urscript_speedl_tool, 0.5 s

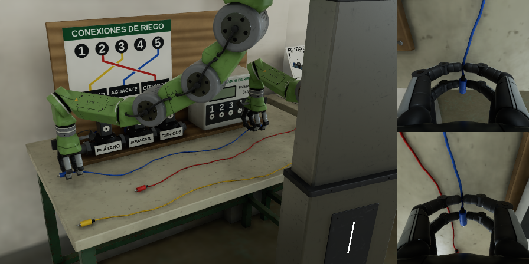R 234 670 1549, 0 100 0, -51 0 86, 2, tips 18 -10 130, 18 8 131, -18 13 132, -18 -14 132. L -406 670 1165, 0 100 0, 52 0 -86, 1, tips 18 8 129, 18 -9 130, -18 -13 132, -18 14 132. Base. Camera 704, 0 40 92, 100 -1 0

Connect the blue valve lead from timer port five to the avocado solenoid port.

speedl(in_tool([-0.001, -0.012, -0.010, 0.01, 0.00, -0.24]), a=5) # right
rq_move(252) # right
set_thumb([0.000, 0.000, 0.000]) # right
set_index([0.000, 0.000, 0.000]) # right
set_middle([0.000, 0.000, 0.000]) # right
set_ring([0.000, 0.000, 0.000]) # right
speedl(in_tool([0.023, 0.019, -0.029, 0.00, 0.00, 0.25]), a=5) # left
rq_move(245) # left
set_thumb([0.000, 0.004, 0.003]) # left
set_index([0.000, -0.005, 0.000]) # left
set_middle([0.000, -0.001, 0.000]) # left
set_ring([0.000, 0.002, 0.000]) # left
set_base([0.000, 0.000, 0.000])
